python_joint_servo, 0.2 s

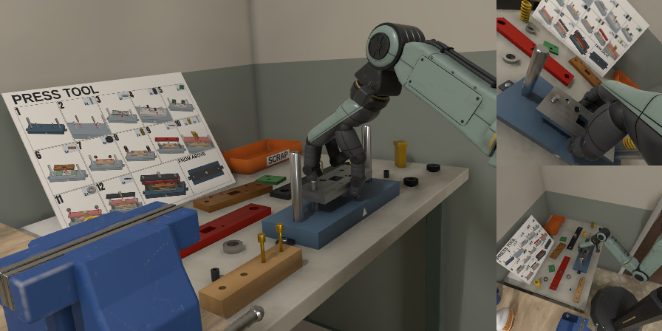R joints -27 -7 127 9 -88 -19, 414 223 50, -2 -9 -100, 67 74 -8, 41, tips 19 26 149, 31 88 150, 8 83 149, -14 52 67. Torso joints 688. Base. Camera -389 382 306, 97 0 -24, -2 -100 -8
arm.servo_j([-0.479, -0.121, 2.209, 0.151, -1.537, -0.333])
arm.gripper.move(0.041)
arm.move_thumb(0.019, 0.026, 0.149)
arm.move_index(0.031, 0.088, 0.150)
arm.move_middle(0.008, 0.083, 0.149)
arm.move_ring(-0.014, 0.052, 0.067)
torso.move(0.688)
base.move(0.000, 0.000, 0.000)

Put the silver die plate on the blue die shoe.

arm.servo_j([-0.479, -0.121, 2.215, 0.153, -1.543, -0.334])
arm.gripper.move(0.040)
arm.move_thumb(0.019, 0.027, 0.149)
arm.move_index(0.030, 0.088, 0.150)
arm.move_middle(0.008, 0.084, 0.149)
